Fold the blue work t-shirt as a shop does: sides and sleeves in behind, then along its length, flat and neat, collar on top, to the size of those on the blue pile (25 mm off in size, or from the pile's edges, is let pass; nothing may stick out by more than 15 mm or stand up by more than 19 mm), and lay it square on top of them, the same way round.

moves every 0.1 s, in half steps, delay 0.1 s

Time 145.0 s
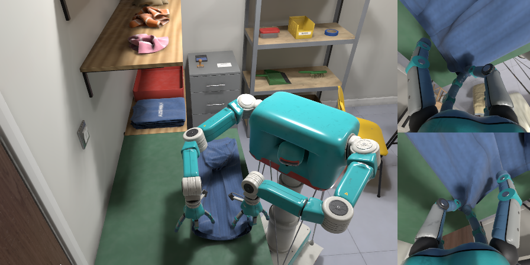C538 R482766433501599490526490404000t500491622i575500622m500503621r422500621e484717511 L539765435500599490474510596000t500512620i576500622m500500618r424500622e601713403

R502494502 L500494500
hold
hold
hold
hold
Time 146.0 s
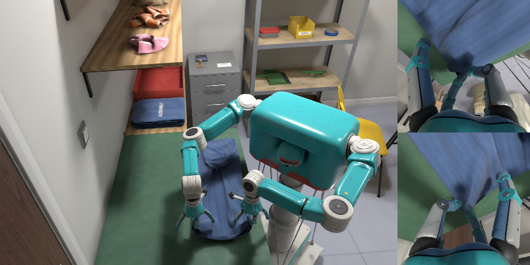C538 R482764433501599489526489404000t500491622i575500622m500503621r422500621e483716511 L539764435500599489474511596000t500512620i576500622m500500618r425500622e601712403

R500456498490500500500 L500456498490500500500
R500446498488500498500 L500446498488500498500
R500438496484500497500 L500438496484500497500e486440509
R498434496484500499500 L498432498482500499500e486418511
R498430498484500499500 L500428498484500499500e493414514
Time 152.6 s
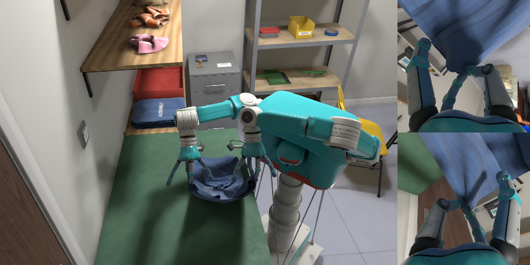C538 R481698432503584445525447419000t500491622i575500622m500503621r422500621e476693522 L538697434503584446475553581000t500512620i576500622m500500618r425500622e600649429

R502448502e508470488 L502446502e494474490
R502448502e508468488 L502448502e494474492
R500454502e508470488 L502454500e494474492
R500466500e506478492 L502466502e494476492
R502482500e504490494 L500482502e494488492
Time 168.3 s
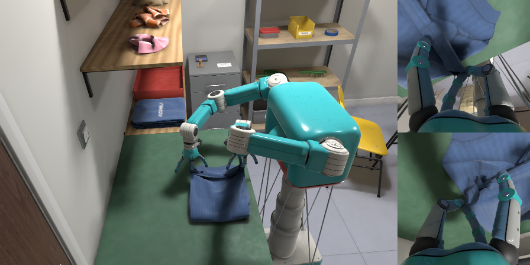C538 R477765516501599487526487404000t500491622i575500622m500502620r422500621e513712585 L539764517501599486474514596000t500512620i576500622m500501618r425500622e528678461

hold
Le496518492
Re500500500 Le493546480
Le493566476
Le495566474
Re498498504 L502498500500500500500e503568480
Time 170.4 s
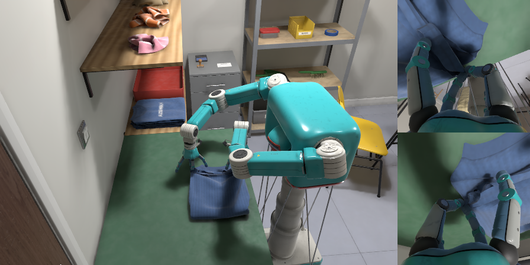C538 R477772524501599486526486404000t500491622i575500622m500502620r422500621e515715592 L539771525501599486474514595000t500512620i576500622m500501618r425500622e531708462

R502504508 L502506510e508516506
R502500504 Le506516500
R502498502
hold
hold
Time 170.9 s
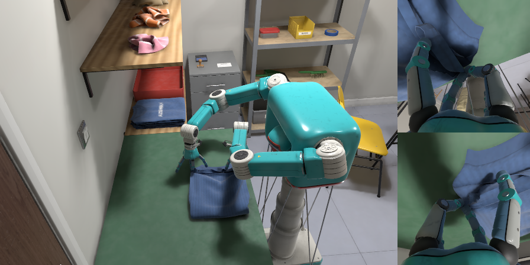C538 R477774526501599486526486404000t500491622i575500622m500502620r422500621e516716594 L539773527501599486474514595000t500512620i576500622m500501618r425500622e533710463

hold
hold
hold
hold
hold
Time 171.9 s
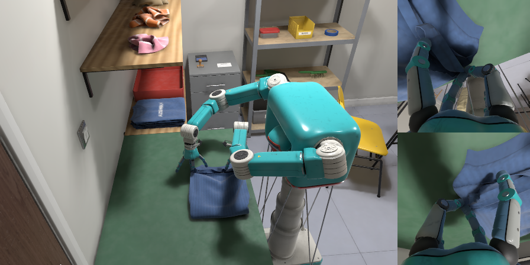C538 R477774526501599486526486404000t500491622i575500622m500502620r422500621e516716594 L539773527501599486474514595000t500512620i576500622m500501618r425500622e533710463

R504506512506498500500 L500504512506500500500
R504506510506500500500 L498504510506500502500
R502508512508500500500 L498504510506502502500
R502506510506500502500 L500502510506500500500
R502500506504500502500 L500500506504500500500
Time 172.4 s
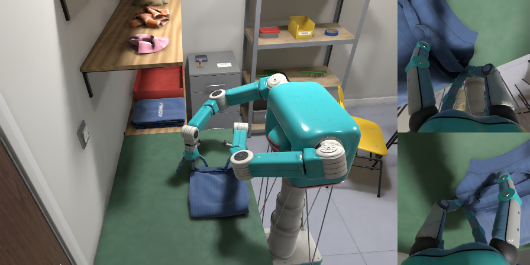C538 R477777529501600491526491404000t500491622i575500622m500502620r422500621e516716593 L538775530500600491474508596000t500512620i576500622m500501618r425500622e533712463

R502498504502500500500
L502498500
hold
hold
R502496500t500518487i503500499m500477480r498500499 Lt500485490i502500499m500518484r498500499
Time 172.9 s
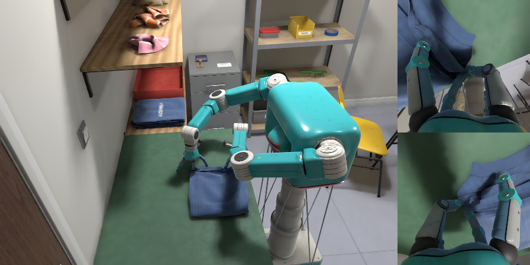C538 R477778529500600493526493404000t500491622i575500622m500502620r422500621e516716593 L538775531500600493474507596000t500512620i576500622m500501618r425500622e533712463

Rt500505495i510500495m500494493r491500495 L502494502t500496497i510500495m500500497r490500495
R502494500t500491500i517500489m500514501r484500489 Lt500509502i516500491m500480504r485500491
R502494502t500487501i515500490m500520503r486500490 L502494502t500514503i515500491m500474505r482500488
R502492502t500485502i511500492m500522504 Lt500515503i511500492m500474505r488500491
Rt500492502m500513503r494500495 L500494500t500508502m500486503r492500494
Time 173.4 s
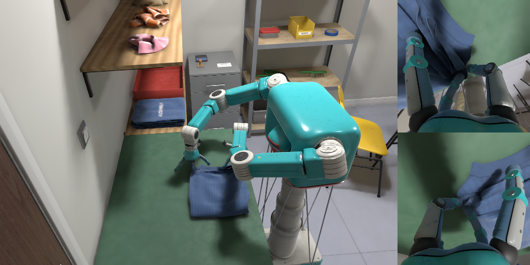C538 R478777530500600493526493404013t500484622i589500614m500511620r409500613e516716593 L538775531500600493474507596018t500519622i590500614m500487621r411500614e533712463

R500494500t500498501i504500497m500505501r497500497 L500494502t500502500i504500496m500495501
R500494502 L502494502e504512498
R502494502 Li502500498e504512496
R502494500 Li503500497
R502494500
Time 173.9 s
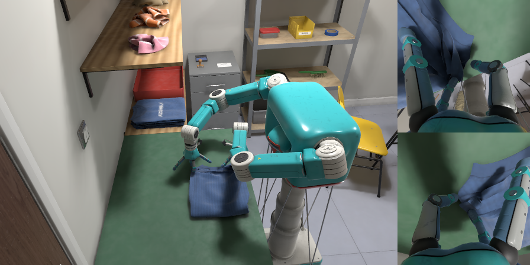C538 R477777530500600493526493404032t500477623i596500608m500523623r404500609e516715594 L538774531500600493474507596038t500526623i593500611m500474623r403500608e534713463

R502494500
hold
R502494500
hold
hold
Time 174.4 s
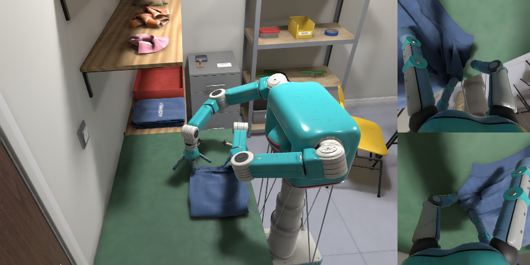C538 R478776530500600493526493404032t500477623i596500608m500523623r404500608e515715594 L538774531500600493474507596038t500526623i594500611m500474623r403500608e534713463

hold
R502486500 L500484500
R502474500 L500472498
R500462500 L500460498
R502456500 L502454498
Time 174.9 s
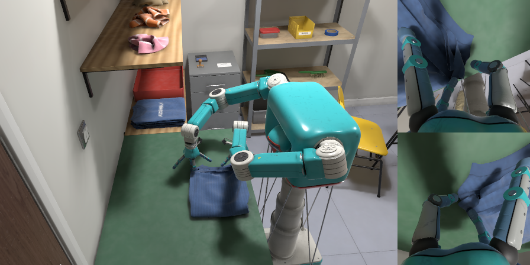C538 R478774530500600493527493404032t500477623i596500608m500523623r404500608e515714594 L538772531500600493474507596038t500526623i594500611m500474623r403500608e533712463

R502456498 L500454496
R502458496 L500456492502498500500
R502460492502500500500 L500458488
R503462486 L501462482502500500500
R505462482502500500500 L501464476
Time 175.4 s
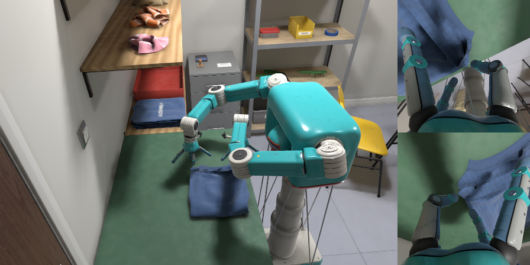C538 R477763529500600494526494404032t500477623i596500608m500523623r404500608e514709594 L537760529500600494474506596038t500526623i594500611m500474623r403500608e531706460

R505464480504500500500 L501464468502500500500
R503466474 L503466462e492498458
R503468470502500500500 L502468454502500500500
R503470466504500500500 L502472450504500500500
R503474464 L502474444
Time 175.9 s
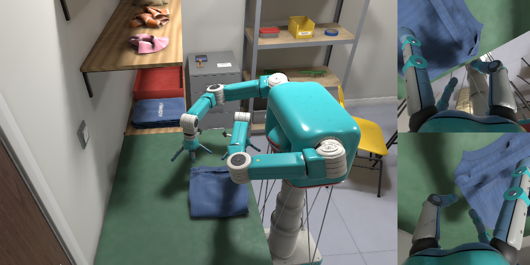C538 R478754523500600496527496404032t500477623i596500609m500523623r404500608e511704588 L537752520500600497474503596038t500526623i594500611m500474623r403500608e528704450

R504476458502500500500 L502476436502500498500
R504478456502500500500 L505480432502500498500e497482428
R504484456 L504486434502500500500e499472432
R504488460502500500500 L502490438e503478434
R503492468 L502494450502500500500
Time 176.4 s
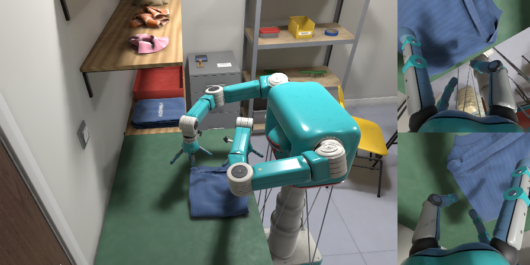C538 R478749511500600498526498404032t500477623i596500609m500523623r404500608e510701576 L538747503500600499474501596038t500526623i594500611m500474623r403500608e527700432

R503492476502500500500 L503494462
R503496486 L503496478
R502496496
hold
hold
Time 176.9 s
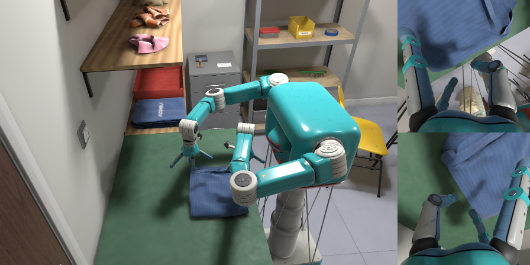C538 R478749506501600500526500404032t500477623i596500608m500523623r404500608e510700570 L538746494500600501474500596038t500526623i594500611m500474623r403500608e528699422

hold
hold
B500500503
B500500513
B500500527
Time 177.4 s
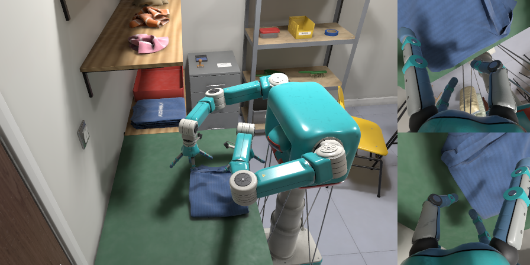C538 R478749506501600500527500404032t500477623i596500609m500523623r404500608e510700570 L538746494500600500474500596038t500526623i594500611m500474623r403500608e528699422

R504496498 B500501540
B500502551
R500498498 L500498498 B500504560
B500505567
B501508570
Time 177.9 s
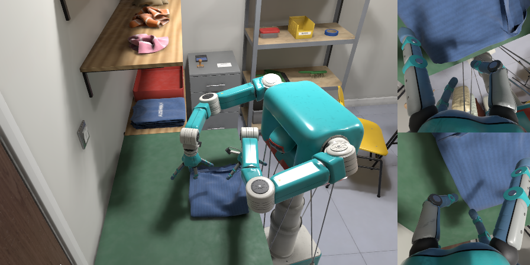C538 R480748487501600500542500409032t500477623i596500608m500523623r404500608e501700556 L541746485500600500458500591038t500526623i594500611m500474623r403500608e543699413

R502496498 L502496500 B501510570
R500498498 B500513566
B500515564
B501518559
B503520549
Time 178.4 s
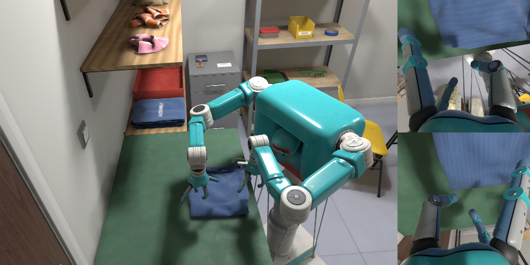C538 R489748458501600500564500423032t500477623i596500608m500523623r404500608e491700530 L548746472500600500436500577038t500526623i594500611m500474623r403500608e569699402

B503522536
B503524517
R500496506 B503524508
R504494504
L502498502
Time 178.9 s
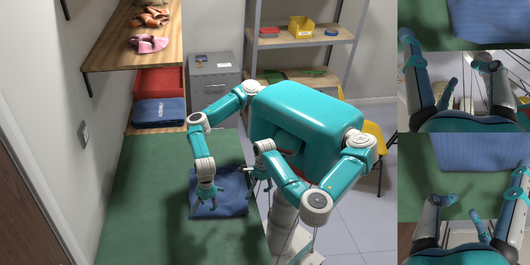C538 R495749445501600500573500431032t500477623i596500608m500523623r404500608e488700516 L552746466500600500427500569038t500526623i594500611m500474623r403500608e581699400

R500498502
hold
hold
hold
hold
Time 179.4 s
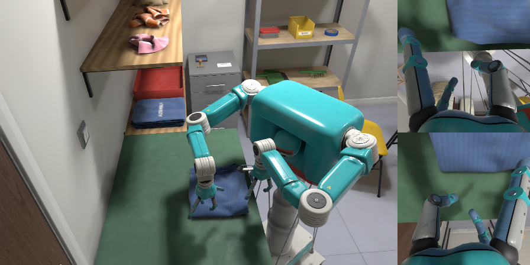C538 R495749446501600500572500431032t500477623i596500608m500523623r404500608e488700517 L552746466500600500428500569038t500526623i594500611m500474623r403500608e580699400

hold
hold
R498504506500506500500t500497500m500503500 L496504498500506500500 B500500500
R494510512502512502500 L488512496502512502500
R491516516504518502500m500502500 L482520491504518502500
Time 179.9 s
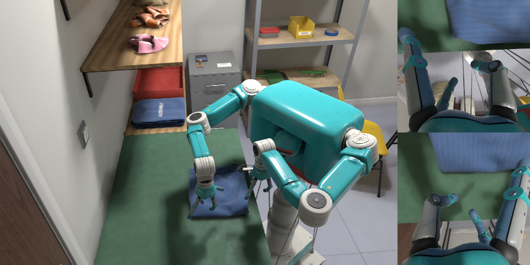C538 R494749446501600500571500430033t500477623i596500609m500524623r404500608e488700518 L551747466500600500429500571038t500526623i594500611m500474623r403500608e580699400

R483522517504524502500 L476524487504524502500
R479528521504528504500 L471528485504528504500
R479528523506530504500 L468530487506530504500
R481528523506532504500 L469532485506532504500
R481530523506532504500 L469532483504532504500
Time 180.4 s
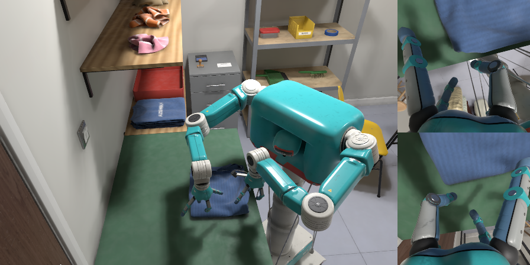C538 R490756451498600505553505415038t500474623i596500608m500526623r404500608e487704521 L544754463498600505447495585038t500526623i594500611m500474623r403500608e583703398

R481528523504528502500 L471530485504528504500
R483524521504524502500 L474526489504524504500
R487516516504520502500 L480520491504520504500
R492512512502516502500 L486514493502516502500
R496506506500508502500 L492506496
